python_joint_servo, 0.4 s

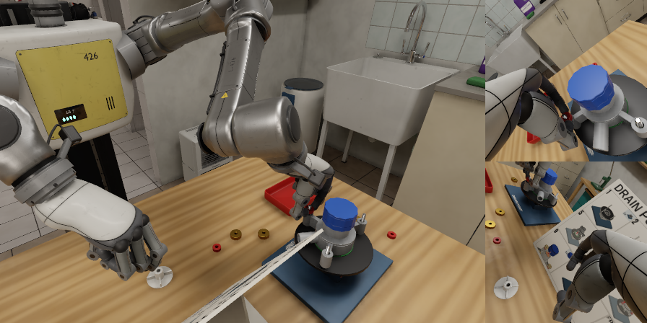R joints 79 73 -79 131 58 -57 61, 600 -178 132, 0 0 -100, 90 43 0, 22, tips 15 24 122, 17 77 123, 7 47 80, -11 44 71. L joints 108 27 -113 79 99 -90 147, 729 121 105, 0 0 -100, -15 -99 0, 4, tips 17 -36 122, 19 -66 124, 7 -47 71, -10 -44 63. Torso joints 632. Base. Camera 899 -278 477, -55 65 -53, 76 65 0
right.servo_j([1.384, 1.276, -1.386, 2.280, 1.019, -0.988, 1.069])
right.gripper.move(0.022)
right.move_thumb(0.015, 0.024, 0.122)
right.move_index(0.017, 0.077, 0.123)
right.move_middle(0.007, 0.047, 0.080)
right.move_ring(-0.011, 0.044, 0.071)
left.servo_j([1.891, 0.471, -1.978, 1.374, 1.724, -1.570, 2.557])
left.gripper.move(0.004)
left.move_thumb(0.017, -0.036, 0.122)
left.move_index(0.019, -0.066, 0.124)
left.move_middle(0.007, -0.047, 0.071)
left.move_ring(-0.010, -0.044, 0.063)
torso.move(0.632)
base.move(0.000, 0.000, 0.000)

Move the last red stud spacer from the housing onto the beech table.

right.move_thumb(0.016, 0.024, 0.122)
right.move_ring(-0.010, 0.044, 0.070)
left.servo_j([1.936, 0.501, -1.952, 1.387, 1.737, -1.608, 2.517])
left.gripper.move(0.000)
left.move_thumb(0.017, -0.039, 0.121)
left.move_index(0.019, -0.061, 0.123)
left.move_middle(0.007, -0.048, 0.071)
left.move_ring(-0.011, -0.045, 0.063)
